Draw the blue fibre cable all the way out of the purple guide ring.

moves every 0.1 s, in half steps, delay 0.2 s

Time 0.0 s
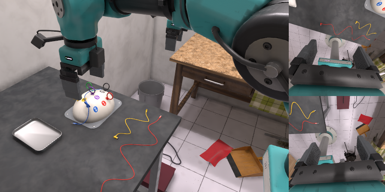C537 R534594467499600501535500594094 L469580367501600500536500593094

hold
R489504497500494500500 L499500498
R474508494499484503495 L497500495
R456514491498476504500 L496498489
R443518489498468504492 L495496482
R437520487499466505500 L492496477
R436520486499464505494 L490494474
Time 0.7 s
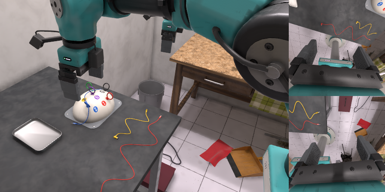C537 R525597466498600499519501598090 L468579365501600500536500593094

R436520486499464505500 L488494468
R436522486499464505497 L486494464
R438520485497464506500 L487494461
R436520486496464505497 L486494460
R437520487499466505500 L485492458
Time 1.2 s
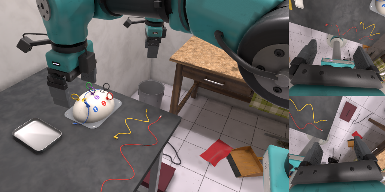C537 R508602462493600496484503599081 L465578356501600500536500593094

R436522486499466505497 L482492457
R436520486499464505500 L484492456
R436520486499464505497 L484494456
R437520487497466506500 L485492458
R437522487497466506496 L485492462
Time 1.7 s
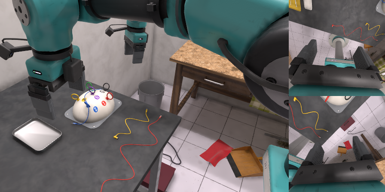C537 R490608458492599491452503588072 L460576344501600500536500593094

R435528487498464504500 L486494464
R429534485499464505494 L488494468
R429542488499466505500 L490496474
R424548488499466505497 L491496475
R432546490498470504500 L494498481
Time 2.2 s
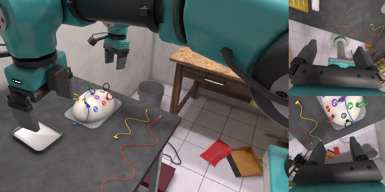C537 R472616455491599486426502567062 L457574335500600500536500593094

R445536492498476504500 L496496489
R466522497499486503500 L497498495
R487510498501494502500
R497502499
hold
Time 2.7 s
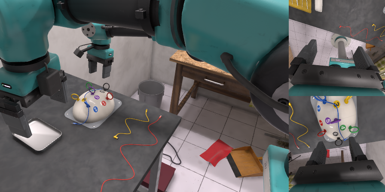C537 R460624453491598484415501552059 L456574332501600500536500593094

R500500500500500500483
R496508498
R490526494502500503472
R484542493
R484548493502500503486
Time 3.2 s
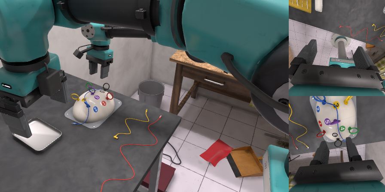C537 R459627452490598484414500552036 L456574332501600500536500593094

R488550491 L500500500
R493540492501500502500
R495532496
R496524498
R498520497
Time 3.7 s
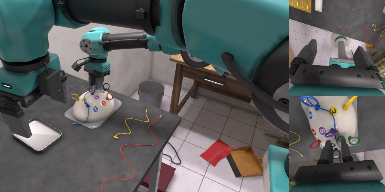C537 R456638451489598485414498552022 L456574332501600500536500593094

R499518498
R499512498
hold
hold
R501500502500500500478
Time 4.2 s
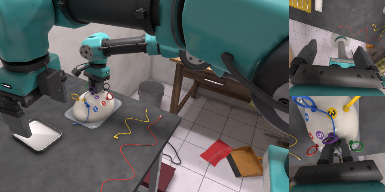C537 R455642450489598485414498552022 L456573332501600500536500593094

hold
hold
hold
hold
hold
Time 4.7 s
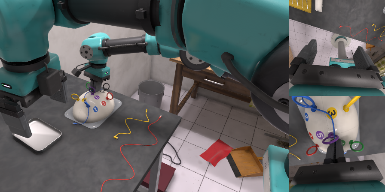C537 R456642450489598485414498552001 L456573332501600500536500593094

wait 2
R506488510
R514476520
R521466529
R526460533
R526452533501500502500
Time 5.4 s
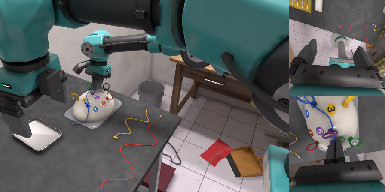C537 R458638453489598485414498552001 L456574332501600500536500593094

R528450528500500504500
R530446524500502504500
R531442522503502505500
R530438515504502507500
R532434512502502508500
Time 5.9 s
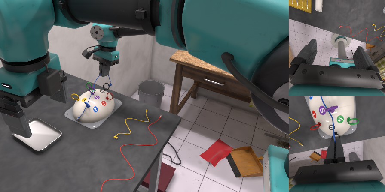C537 R465625461486598486415495552001 L456574332501600500536500593094

R532436507502504508500
R533436502501510506500
R533434490497520502500
R536432479495528499500
R537432472494532497500
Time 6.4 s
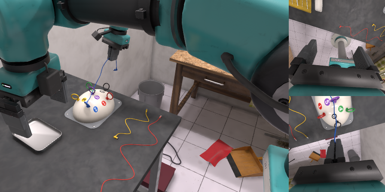C537 R474607463478597489419488557001 L456573332501600500536500593094

R536436470494534497500
R534442471493532495500
R531448473493530495500
R525458479494526497500
R517468486495518499500
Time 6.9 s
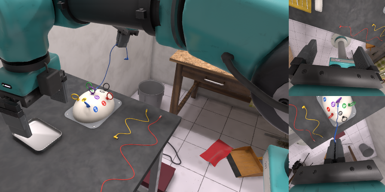C537 R484590455478597490440495579001 L456574332501600500536500593094

R508482491
R502494496499502498500
hold
hold
hold
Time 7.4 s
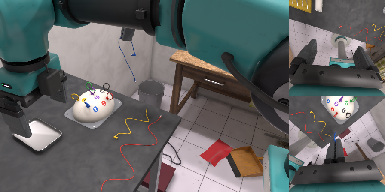C537 R487584452478597489449498586001 L456574332501600500536500593094

hold
hold
hold
hold
hold
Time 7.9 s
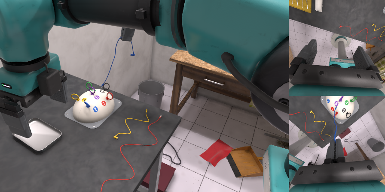C537 R487585452478597489449498586001 L456573332501600500536500593094

hold
hold
hold
hold
hold
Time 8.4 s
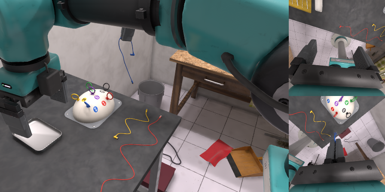C537 R487585452478597489449498586001 L456573332501600500536500593094

hold
hold
hold
hold
hold
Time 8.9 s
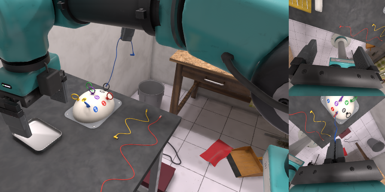C537 R487585452478597489449498586001 L456573332501600500536500593094

hold
hold
hold
hold
hold
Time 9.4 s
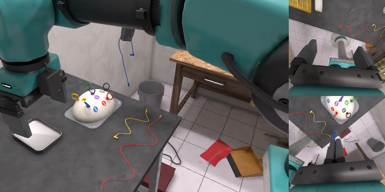C537 R487585452478597489449498586001 L456573332501600500536500593094

hold
hold
hold
hold
hold
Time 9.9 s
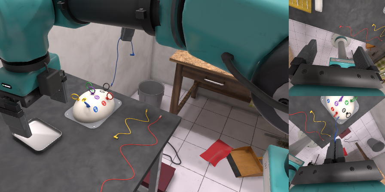C537 R487585452478597489449498586001 L456573332501600500536500593094

hold
hold
hold
hold
hold
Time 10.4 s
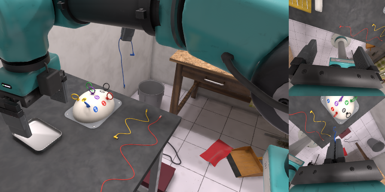C537 R487585452478597489449498586001 L456573332501600500536500593094

hold
hold
hold
hold
hold
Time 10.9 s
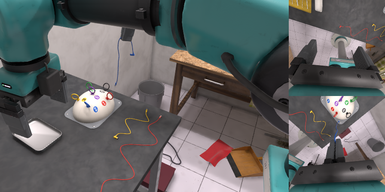C537 R487585452478597489449498586001 L456573332501600500536500593094

hold
hold
hold
hold
hold
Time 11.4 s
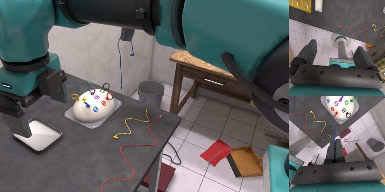C537 R487585452478597489449498586001 L456573332501600500536500593094

hold
hold
hold
hold
hold
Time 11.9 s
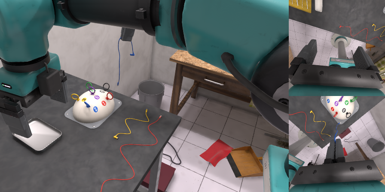C537 R487585452478597489449498586001 L456573332501600500536500593094

hold
R499504491499508498500
R499506482496514498500
R497510474495522496500
R496512470493528495500
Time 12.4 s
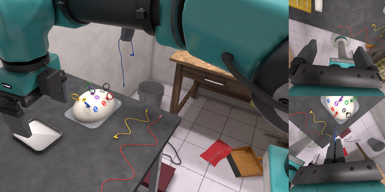C537 R487585451478597489452499588001 L456574332501600500536500593094

R494514462492532493500
R493516460491534492500
R492518458491536492500
R495516459491536492500
R494514457491536492500
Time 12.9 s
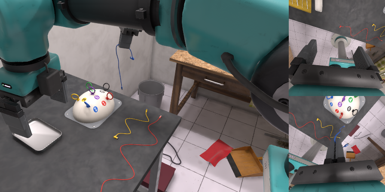C537 R485589442481597488479508597001 L456574332501600500536500593094

R493516460491534492500
R495516459491534492500
R494516457491536492500
R495516459492536493500
R493518460492534493500
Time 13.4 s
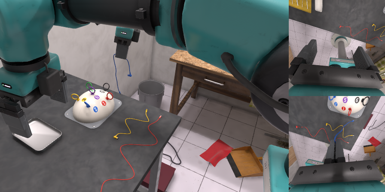C537 R484593430484598485514517598001 L456573332501600500536500593094

R495516459491534492500
R492518458491536492500
R490524455492534493500
R485538449492532493500
R475560445493520495500
